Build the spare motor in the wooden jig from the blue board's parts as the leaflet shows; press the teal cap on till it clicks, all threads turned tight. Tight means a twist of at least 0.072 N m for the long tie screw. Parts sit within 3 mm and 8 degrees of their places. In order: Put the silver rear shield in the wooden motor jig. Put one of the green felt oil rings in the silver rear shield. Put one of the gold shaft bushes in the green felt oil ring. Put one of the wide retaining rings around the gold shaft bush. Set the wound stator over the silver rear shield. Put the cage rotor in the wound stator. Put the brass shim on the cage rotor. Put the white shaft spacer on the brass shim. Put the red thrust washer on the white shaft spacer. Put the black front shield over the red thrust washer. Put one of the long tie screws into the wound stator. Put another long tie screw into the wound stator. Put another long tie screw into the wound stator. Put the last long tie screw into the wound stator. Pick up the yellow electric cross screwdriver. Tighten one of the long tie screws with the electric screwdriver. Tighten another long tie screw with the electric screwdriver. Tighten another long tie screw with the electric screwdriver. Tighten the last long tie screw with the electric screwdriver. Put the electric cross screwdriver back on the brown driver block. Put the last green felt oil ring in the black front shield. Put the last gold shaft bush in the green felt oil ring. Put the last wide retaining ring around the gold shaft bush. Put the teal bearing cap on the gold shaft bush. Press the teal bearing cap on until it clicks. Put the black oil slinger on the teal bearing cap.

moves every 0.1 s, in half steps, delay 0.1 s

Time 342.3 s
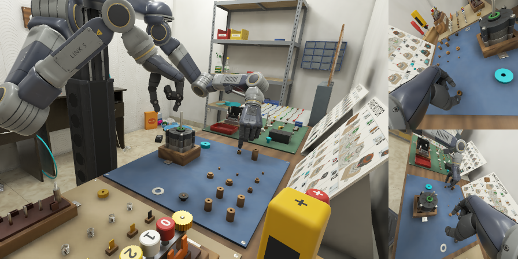C519 R479535393500600503592499539021t515522624i515572626m507544574r490540566l478539560e402534365 L543572437491600502521500598013t515473624i515433625m506457574r490460566l478461559e507533519

R485542461497500499500e463518523
R492536481497500499500
R495526493
R499512498
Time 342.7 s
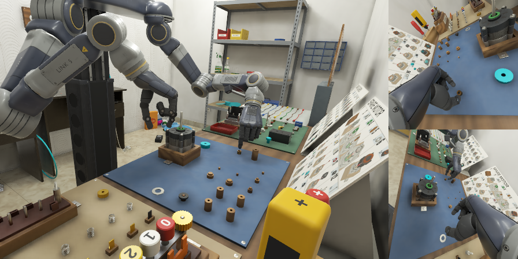C519 R477543386500600501592500539021t515522624i515572626m507544574r490540566l478539560e393538371 L543572437491600502520500598014t515474624i515433625m506457574r490460566l478461559e507533519

hold
L498500501
hold
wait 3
L498512501500502500500
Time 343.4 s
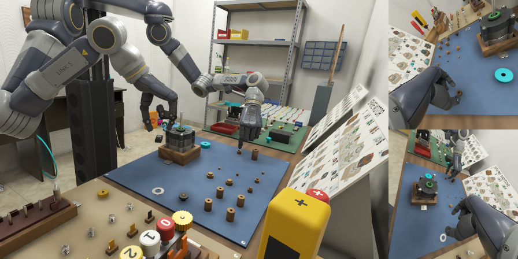C519 R477544386500600500592500539021t515522624i515572626m507544574r490540566l478539560e393539372 L543572437491600502520500598014t515474624i515433625m506457574r490460566l478461559e507533519

L499526503
L498530501
L498524501
L498512501
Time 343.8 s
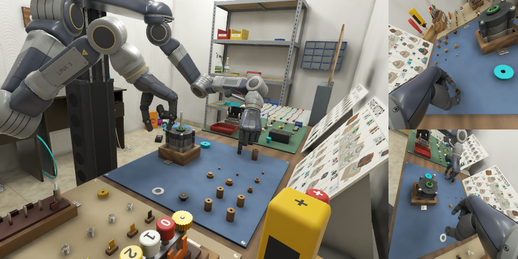C519 R477544386500600500592500539021t515522624i515572626m507544574r490540566l478539560e393539372 L543577437491600502521500598014t515474624i515433625m506457574r490460566l478461559e506534518

hold
L498500501
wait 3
Lt500495500i500505500
hold
